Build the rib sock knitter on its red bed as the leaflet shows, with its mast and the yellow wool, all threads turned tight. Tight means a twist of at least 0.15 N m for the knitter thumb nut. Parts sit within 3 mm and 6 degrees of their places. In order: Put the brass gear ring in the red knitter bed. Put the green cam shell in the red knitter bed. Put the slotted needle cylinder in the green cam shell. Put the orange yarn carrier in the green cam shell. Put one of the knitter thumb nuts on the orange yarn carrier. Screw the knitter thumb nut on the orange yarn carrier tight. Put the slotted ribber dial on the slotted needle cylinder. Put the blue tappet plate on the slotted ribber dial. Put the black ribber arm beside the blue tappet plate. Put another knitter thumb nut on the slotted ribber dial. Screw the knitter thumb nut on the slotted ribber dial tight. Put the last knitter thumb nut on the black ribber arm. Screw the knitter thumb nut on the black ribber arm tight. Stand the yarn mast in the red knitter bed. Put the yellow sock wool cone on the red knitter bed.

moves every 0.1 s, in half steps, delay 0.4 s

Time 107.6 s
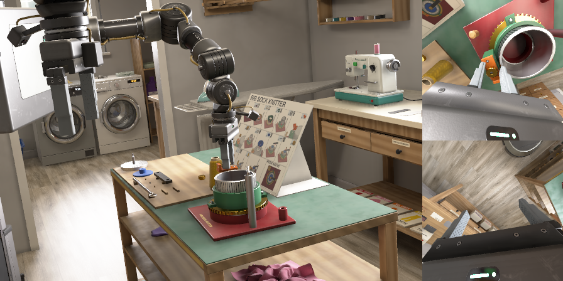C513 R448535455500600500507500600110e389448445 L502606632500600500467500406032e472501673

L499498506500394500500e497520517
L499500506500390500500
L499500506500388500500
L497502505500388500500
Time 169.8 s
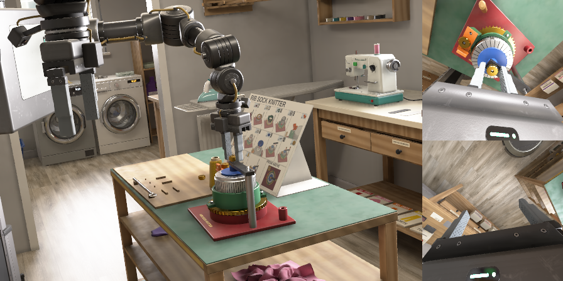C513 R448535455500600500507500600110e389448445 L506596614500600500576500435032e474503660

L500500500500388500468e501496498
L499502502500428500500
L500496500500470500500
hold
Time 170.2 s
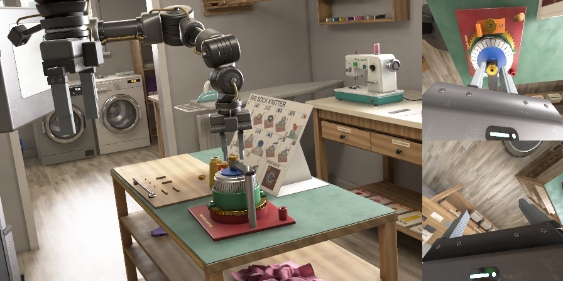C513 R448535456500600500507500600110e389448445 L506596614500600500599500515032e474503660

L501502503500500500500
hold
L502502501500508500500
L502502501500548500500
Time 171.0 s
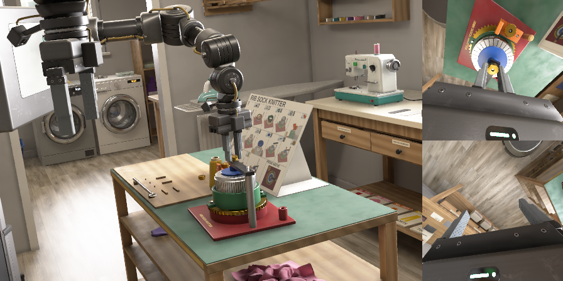C513 R448535455500600500507500600110e389448445 L506596614500600500586500551022e474503660

L502504501500624500500
L503504502500624500500e499482486
L503504502500624500500e500494493
L503504502500622500500e500500500
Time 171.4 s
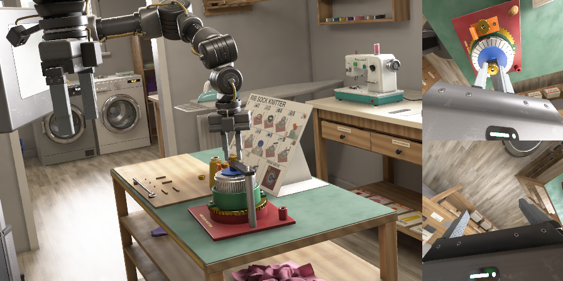C513 R448535455500600500507500600110e389448445 L505596613500600500597500474022e474498658

L503504502500624500500e500500500
L504504500500622500500e500500496
L504504500500624500500e500500496
L504504500500624500500e501508498
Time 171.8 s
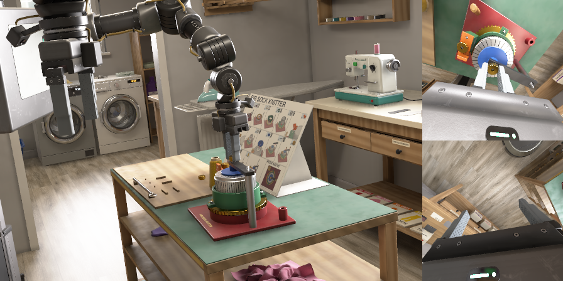C513 R448535455500600500507500600110e389448445 L505596614500600500543500410022e474494656

L503504499500624500500
L503504499500624500500e500500500
L503504499500624500500e501508498
L503504499500624500500
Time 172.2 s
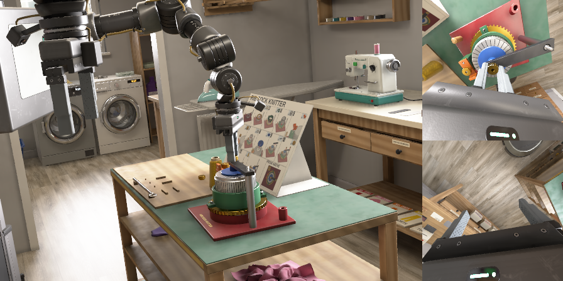C513 R448535456500600500507500600110e389448445 L505596614500600500459500409022e474493655

L503504499500624500500e500502496
L501504498500624500500e500504500
L501504498499616502500e500504500
L501504498499576502500
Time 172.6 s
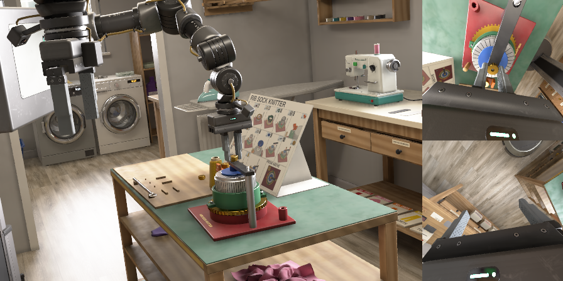C513 R448535456500600500507500600110e389448445 L505596614500600501404500472022e474494656

hold
L501504498500506500500
hold
hold
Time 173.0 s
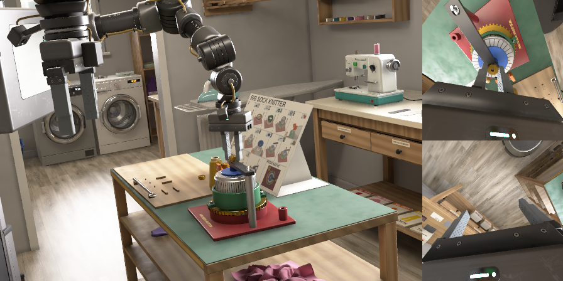C513 R448535456500600500507500600110e389448445 L506596614500600500414500551022e474493656

L501504498500500500510
hold
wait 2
L500500500500492500500
L497498501500452500500
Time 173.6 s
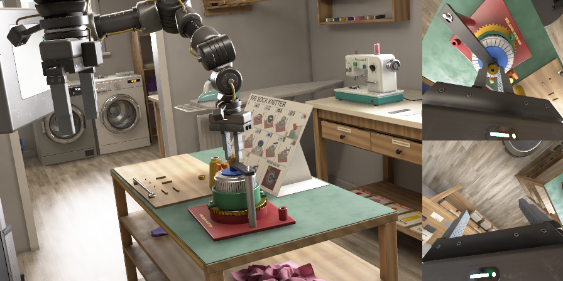C513 R448535456500600500507500600110e389448445 L506596614500600500417500555022e474493655

L497496501500410500500
L499496502500384500500
L502498501500380500500
L500500500500378500500
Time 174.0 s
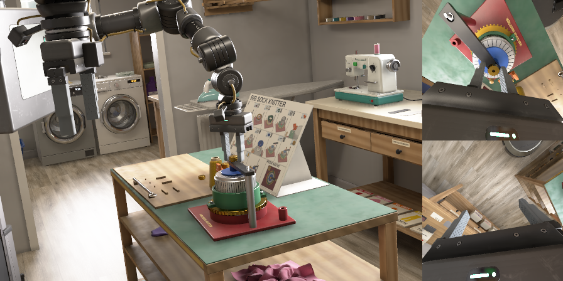C513 R448535455500600500507500600110e388448445 L506597614500600500414500551032e474493655

L500500500500380500500
L500500500501380498500
L500500500501378498500e501514503
L500500500500378500500e502506501
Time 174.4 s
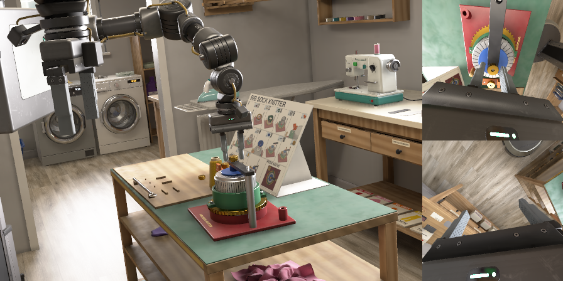C513 R448535456500600500507500600110e389448445 L506596614500600500403500474032e474498658

L500500500500380500500e501498498
Re500504500 L498502499500380500500e499498497
L500498500500380500500e502498501
Re502500501 L499500502500380500500e501498498
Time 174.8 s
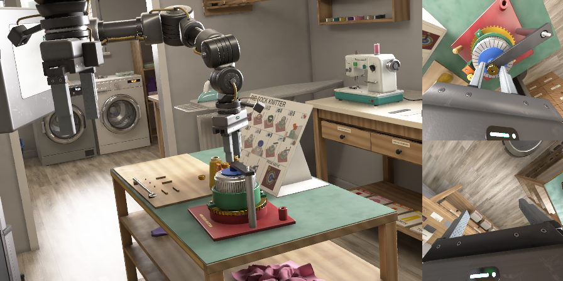C513 R448535456500600500507500600110e389448445 L506596614500600500456500410032e474503660

L500500500500380500500e500502500
Re500502500 L500500500500378500500e499498497
L500500500500378500500
L500498500501378498500e500500500
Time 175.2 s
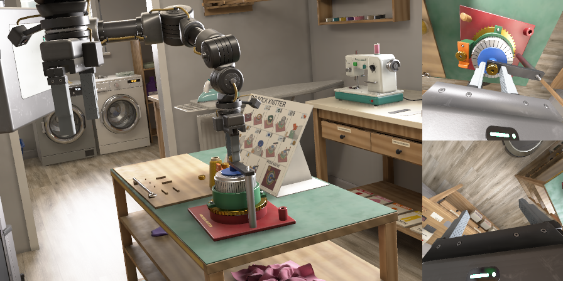C513 R448535455500600500507500600110e389448445 L506596614500600500539500408032e474503660

Re500502500 L499502502500380500500e501498498
L500498500500380500500e501494498
L500500500500380500500e501498498
Re501500498 L498500499500378500500e500502500
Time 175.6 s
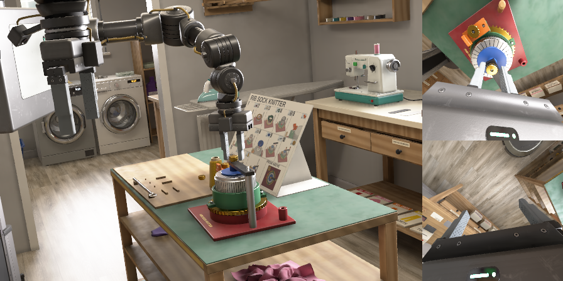C513 R448535455500600500507500600110e389448445 L506596614500600500595500470032e474503660

L500500500500388500468e501496498
L499500502500428500500
L500500500500470500500
hold
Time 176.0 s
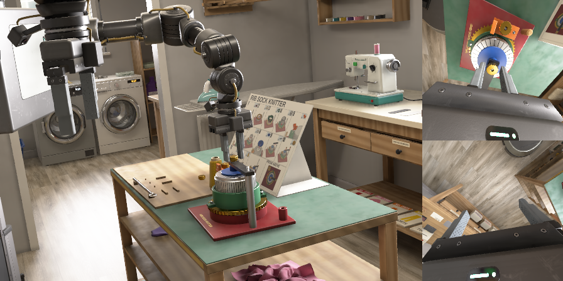C513 R448535455500600500507500600110e389449445 L506596614500600500585500552032e474503660

L500500500500508500500
L500500500500548500500e500484493
L500502500500592500500
L500502500500616500500
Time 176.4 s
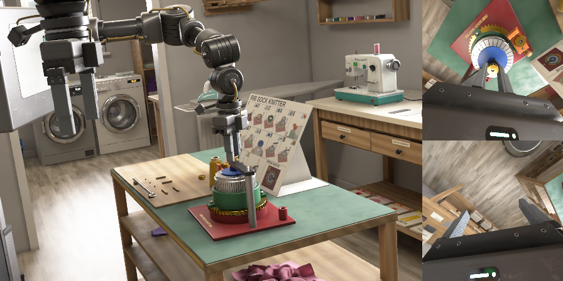C513 R448535455500600500507500600110e389448444 L506596614500600500555500583022e475503660

L501502503500622500500e499472486
L501502503500622500500
L501502503500622500500
L502502501500620500500e499484490
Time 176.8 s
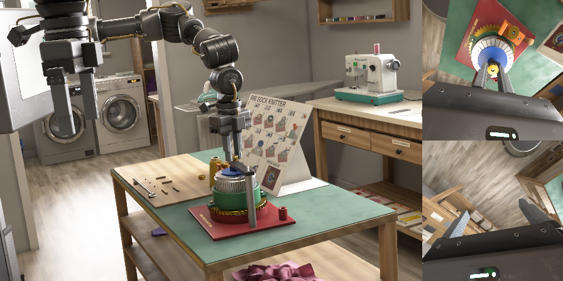C513 R448535455500600500507500600110e389449445 L506596614500600500585500553022e475500659

L502502501502620501500e500498496
L502502501502620501500
L503502502500620500500e500498500
L503502502500620500500e500502500
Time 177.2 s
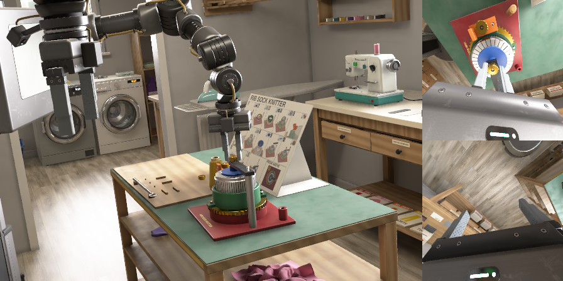C513 R448535455500600500507500600110e389449445 L505596614500600500595500470022e474495656

L503502502500622500500e500502500
L504502500500620500500e500502500
L504502500502622501500e500500496
L503502499502620501500e501504498
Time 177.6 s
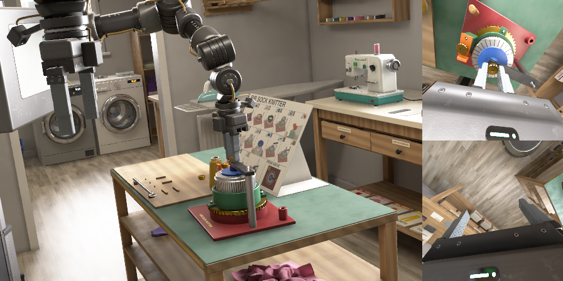C513 R448535456500600500507500600110e389448445 L505596614500600500540500409022e474493656

L503502499500622500500e500500500
L503502499500622500500e500500500
L503502499500620500500e500500500
L503502499500620500500e501508498
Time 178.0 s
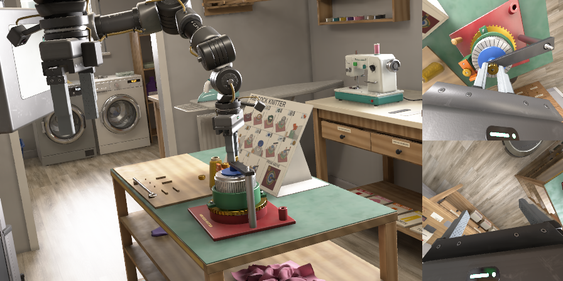C513 R448535456500600500507500600110e389449445 L505596614500600500457500410022e474494656

L503502499500620500500
L501502498500620500500e500502496
L501502498502614501500
L501502498502574501500
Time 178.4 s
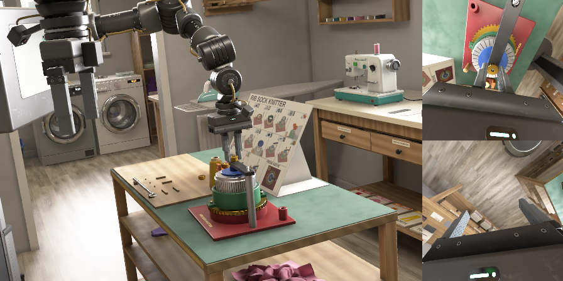C513 R448535456500600500507500600110e389448445 L505596614500600500404500473022e474493656

hold
L500502500
L500502500500500500500
hold
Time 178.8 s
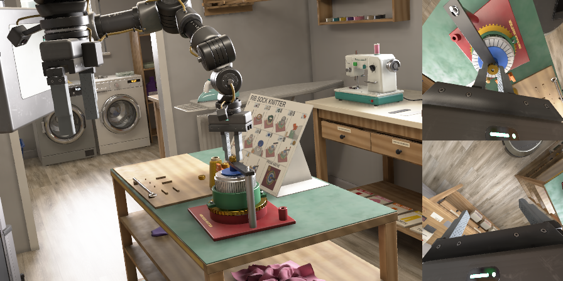C513 R448535456500600500507500600110e389449445 L506596614500600500414500551022e474493655

hold
L500502500500498500510
hold
hold
hold
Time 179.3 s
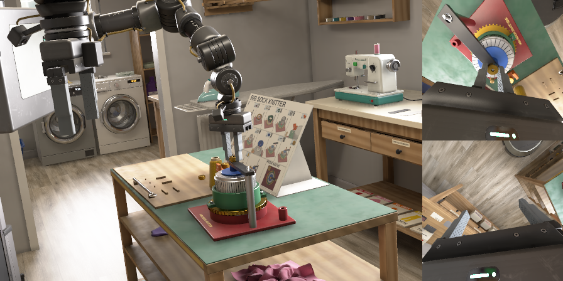C513 R448535455500600500507500600110e389449445 L506596614500600500417500556022e474492655

L500500500500492500500
L500498500500452500500
L500496500500408500500
L500496500500384500500
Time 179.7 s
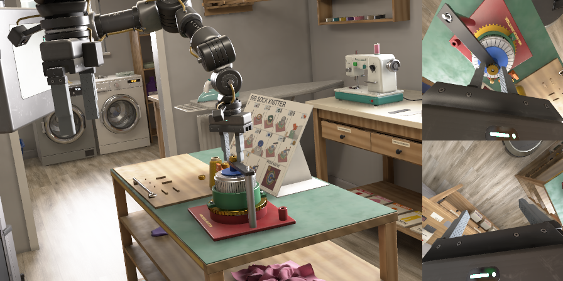C513 R448535455500600500507500600110e389449445 L506597614500600500417500556032e474492655

L499498502500380500500
L499500502500378500500
L500500500500378500500
L500500500500378500500
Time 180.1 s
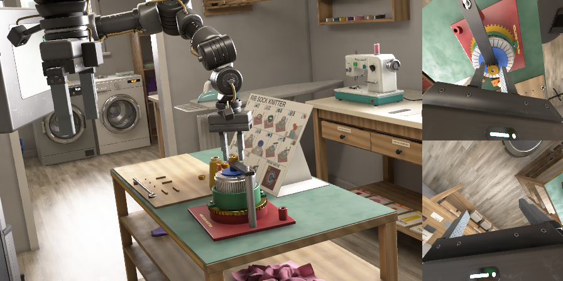C513 R448535455500600500507500600110e389449445 L506596614500600501401500517032e474494656

L500500500501380498500e499522506
L500502500501382498500e501510503
Re500504500 L500500500500380500500e501498498
Re500502500 L498500499500378500500e500500500
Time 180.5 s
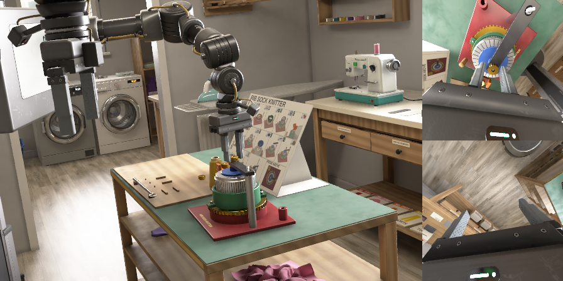C513 R448535456500600500507500600110e389449445 L506596614500600500423500436032e475500659

L500498500500378500500e498494499
L499502502500380500500e502498501
L500500500501380498500e501498498
L500498500501378498500
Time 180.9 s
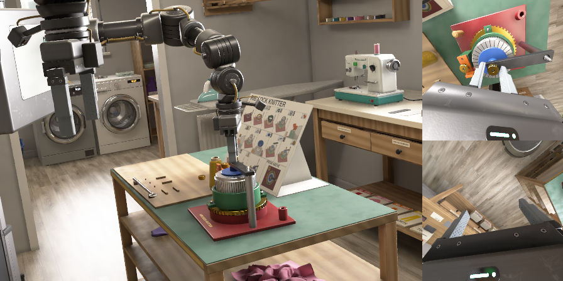C513 R448535456500600500507500600110e389449445 L506596614500600500498500400032e474503660

L498502499500380500500e500504500
L500500500500378500500e501498498
L500498500500378500500e501496498
L500500500500380500500e501496498
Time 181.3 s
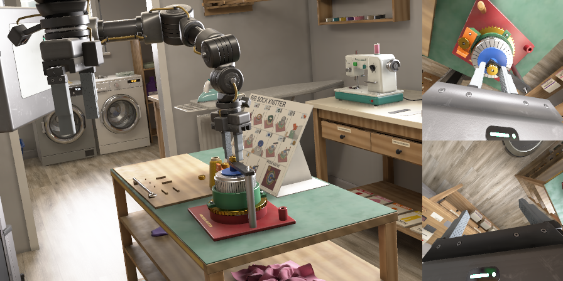C513 R448535456500600500507500600110e389448444 L506596614500600501574500433032e474502660

L499500502500380500500e497500501
L499500502500380500500e502496501
L500500500500386500468
L500500500500426500500
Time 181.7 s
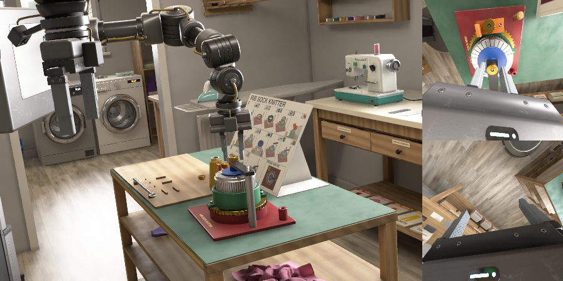C513 R448535455500600500507500600110e389449445 L506596614500600500599500512032e474503660

L500500500500472500500
L500498500
L502498501500508500500
L502500501500548500500
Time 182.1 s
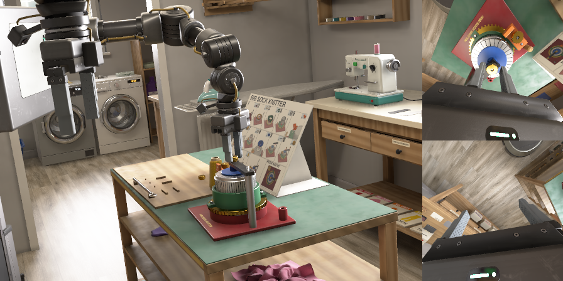C513 R448535456500600500507500600110e389448444 L506596614500600500560500580032e475503660

L500500500500592500500e501476494
L500500500500616500500
L502500501500620500500
L502500501500622500500e499468486
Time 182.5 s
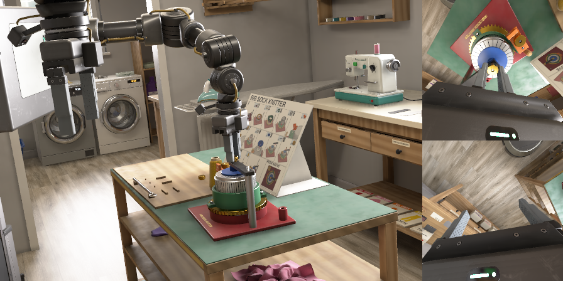C513 R448535456500600500507500600110e389448444 L506596614500600500559500580022e474504660

L502500501500622500500
L502500501500622500500
L502500501500620500500e499484490
L502500501500620500500
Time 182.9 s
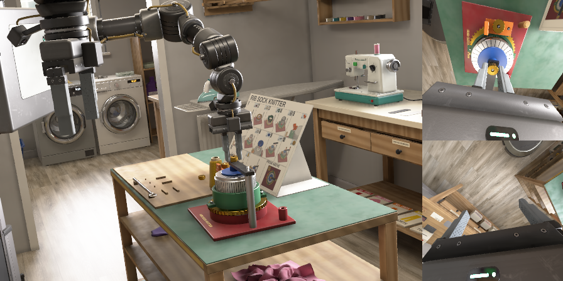C513 R448535455500600500507500600110e389449445 L506596614500600500599500514022e475500658

L502500501500620500500e500498496
L502500501502622501500e501504503
L502502501502622501500e501506498
L502502501500620500500e500500500
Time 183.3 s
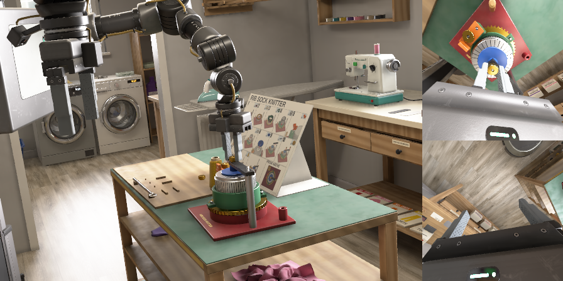C513 R448535455500600500507500600110e389449445 L505596614500600500575500434022e474494656

L502502501500620500500e500500500
L502502501502620501500e500500500
L502502501500622500500e500500500
L502502501500622500500e500500496
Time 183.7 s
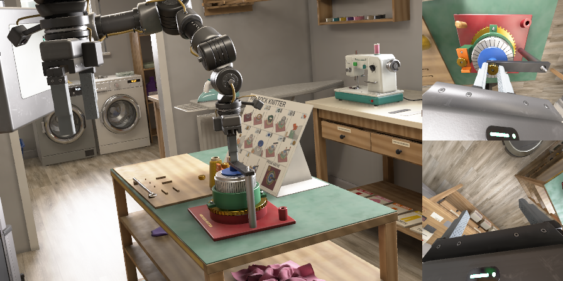C513 R448535456500600500507500600110e389449444 L505596614500600500499500400022e474494656

L502502501500620500500e500500496
L502502501500620500500e500502500
L502502501500620500500e500504500
L502502501502620501500e500500496
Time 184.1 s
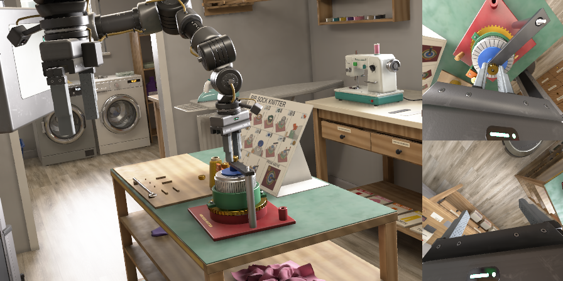C513 R448535455500600500507500600110e389449444 L505596614500600500423500436022e474494656

L500502500502614501510
L500502500500574500500
L500502500500532500500
hold
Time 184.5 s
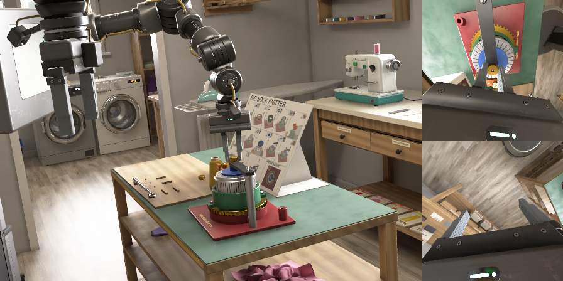C513 R448535455500600500507500600110e389449445 L506596614500600500401500515022e474494656

L502498501502492501500
L500496500500456500500
L498496499500416500500
L497498501500394500500
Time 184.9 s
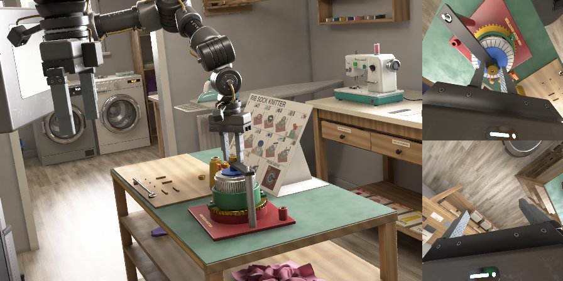C513 R448535455500600500507500600110e389449444 L506597614500600500417500556032e474492655

L501500503500390500500
L502500501500390500500
L500500500500388500500
L498500499501388498500
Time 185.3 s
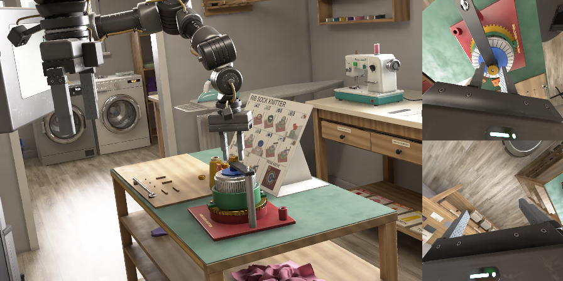C513 R448535455500600500507500600110e389449444 L506596613500600500402500520032e474494656

L500500500501398498468
L500500500500434500500
L500500500500472500500
hold
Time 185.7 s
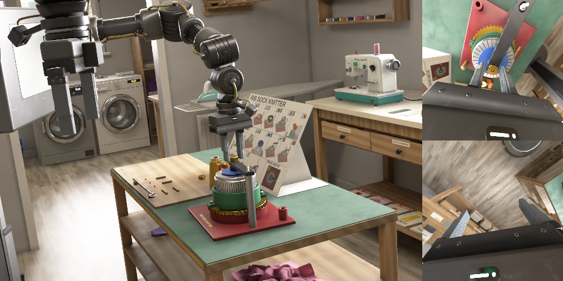C513 R448535456500600500507500600110e389449444 L506596614500600500417500445032e475499658

L500500500500506500500
L500502500500532500500
L500506500500562500500
L500508500500578500500
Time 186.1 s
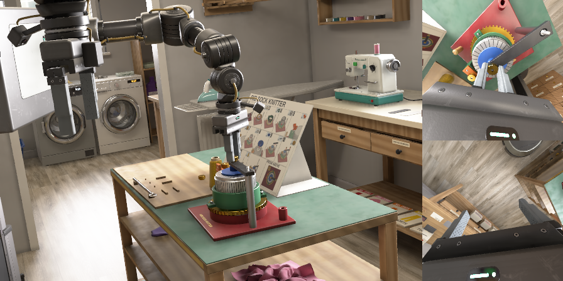C513 R448535455500600500507500600110e389449444 L506596614500600500445500417022e474503660

L500508500500576500500
L501508503500550500500
L501510503500522500500
hold
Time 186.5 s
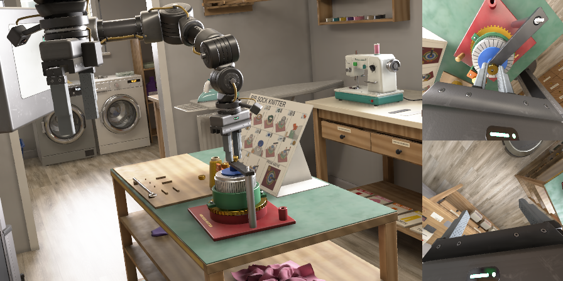C513 R448535456500600500507500600110e389449444 L506596614500600500424500435022e475502659

hold
L502510501500514500500
L502510501500524500510
L502510501500522500500
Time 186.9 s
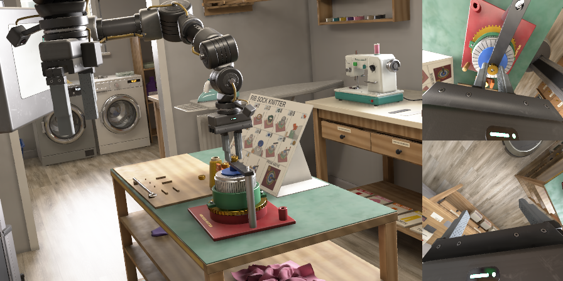C513 R448535455500600500507500600110e389449444 L506596614500600500409500459022e474500659

hold
L502506501
L500494500
L497468501500500500500e498474499
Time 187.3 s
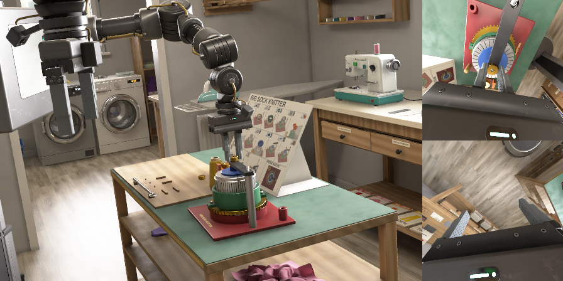C513 R448535456500600500507500600110e389449444 L506596614500600500406500467023e475499658

L495448509e496458511
L486460543500496500500
L474490582500490500500
L469514610500488500500
